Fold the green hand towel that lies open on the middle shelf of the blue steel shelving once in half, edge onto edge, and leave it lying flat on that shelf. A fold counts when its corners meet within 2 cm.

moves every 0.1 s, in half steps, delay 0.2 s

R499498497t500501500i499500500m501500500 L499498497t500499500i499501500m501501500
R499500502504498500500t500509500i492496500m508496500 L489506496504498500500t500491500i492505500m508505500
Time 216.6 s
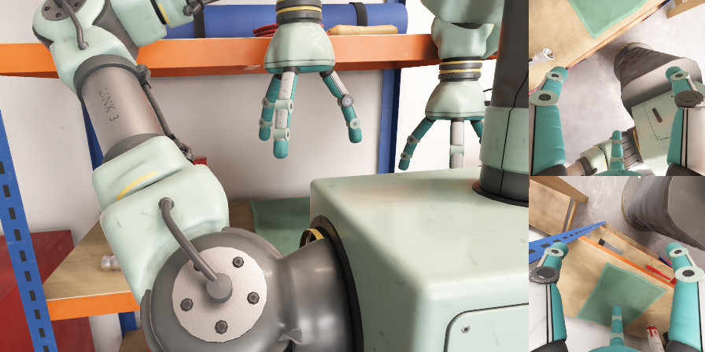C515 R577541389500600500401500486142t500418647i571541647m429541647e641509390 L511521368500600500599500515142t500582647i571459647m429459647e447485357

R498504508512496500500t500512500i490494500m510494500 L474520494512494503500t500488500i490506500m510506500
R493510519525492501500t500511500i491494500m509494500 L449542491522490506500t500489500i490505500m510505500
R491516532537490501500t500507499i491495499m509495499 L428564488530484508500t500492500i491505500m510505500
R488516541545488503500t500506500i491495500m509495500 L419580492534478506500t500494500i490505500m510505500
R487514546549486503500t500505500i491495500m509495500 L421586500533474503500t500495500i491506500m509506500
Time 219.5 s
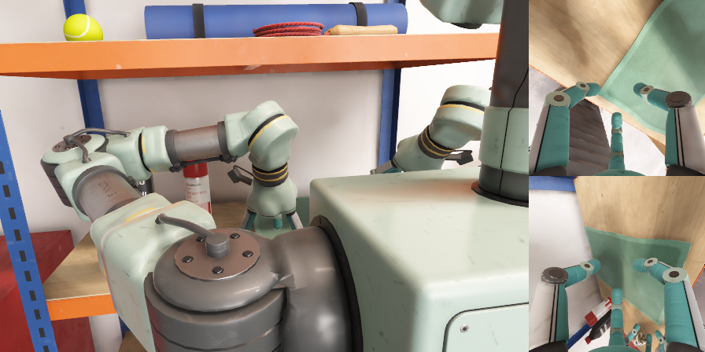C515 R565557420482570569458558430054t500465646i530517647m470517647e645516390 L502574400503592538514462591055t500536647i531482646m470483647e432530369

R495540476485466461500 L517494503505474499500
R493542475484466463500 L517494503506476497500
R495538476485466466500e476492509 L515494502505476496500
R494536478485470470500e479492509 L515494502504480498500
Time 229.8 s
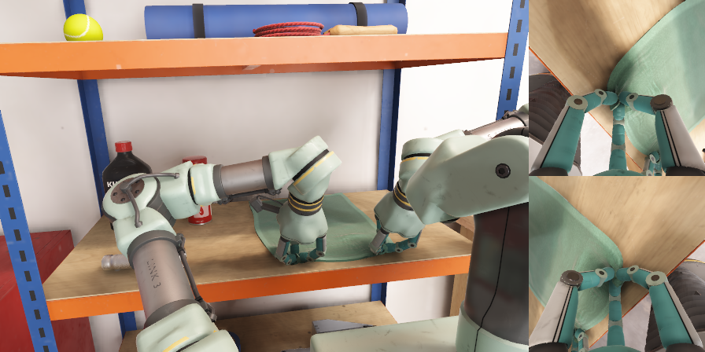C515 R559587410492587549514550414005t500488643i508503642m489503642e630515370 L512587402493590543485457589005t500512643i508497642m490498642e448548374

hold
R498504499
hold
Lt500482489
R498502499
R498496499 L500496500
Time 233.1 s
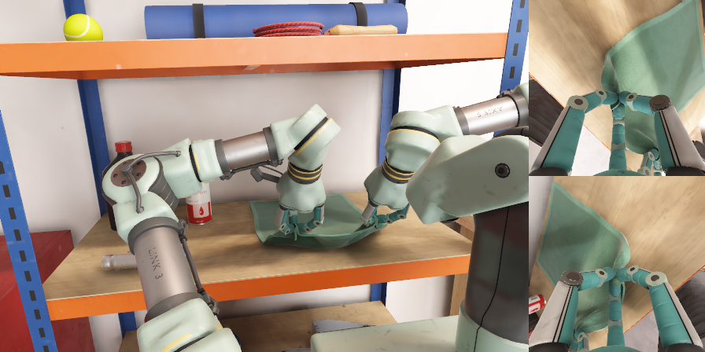C515 R556573420496581558515558420005t500488643i507503642m489503642e625510367 L512573412491587548487451586005t500512644i508497642m490498643e451539370

R474472617511506481500 L475472615516500493500
R474478619508506482500t500518489i478488483m525489483 L475478618514500492500
R476482620506506482500 L474482617513500494500
R477486619504504486500i477488483 L474486619512500495500e522534529
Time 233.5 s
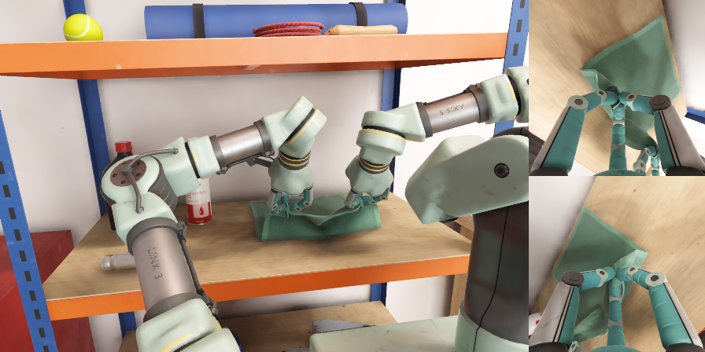C515 R552567436506573568519566427005t500488644i507504642m489503643e612508369 L508567428493582556486443581005t500512644i508497642m490498643e451540371

R479490620501504487500 L474490619511502497500e529536533
R481496621499502490500 L474498619
R483502620496502491500t500519489 L475504618506504501500
R485508609496500495500 L478510605504504505500
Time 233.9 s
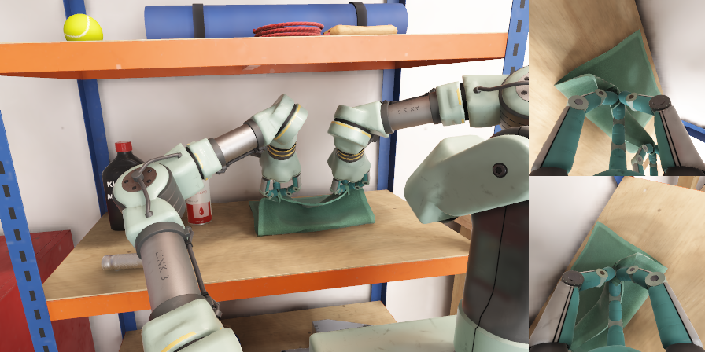C515 R548565455514571569522565428005t500488644i507504643m489502643e599513376 L504565447495579561484439578005t500512644i508497642m490498643e453545375

R490512593495500497500 L483514589503504506500
R495514571i477487482e453572549 L488516569503504506500
R499514550497500501500 L491514551
R502508529 L495510529
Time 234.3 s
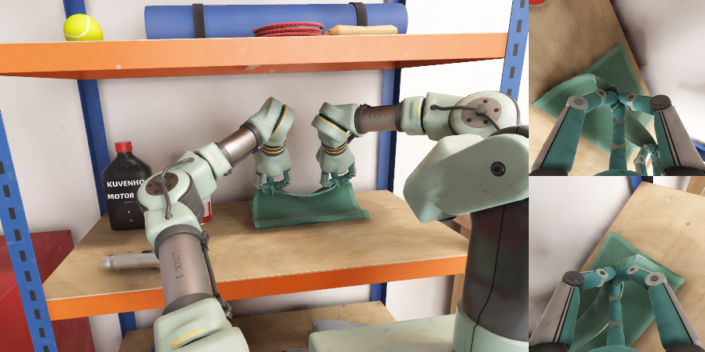C515 R545567473517573566525562425005t500488644i507504643m489503643e587523385 L500567465496578562487438577005t500512644i508497642m490498643e460548379

R502504513
hold
R501498498 L502496497502500501500
hold
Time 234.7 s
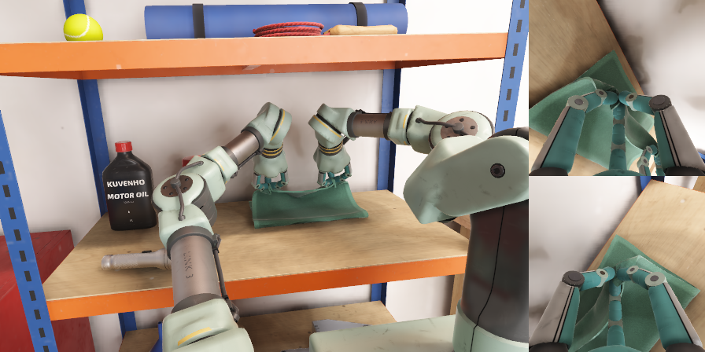C515 R545569480517574565524561424005t500488644i507504643m489503643e583530389 L499569472495578563489437577005t500512644i508497642m490498643e464550382

hold
R503500506 L500500504
R505504515 L498504511
R509514524 L498516520
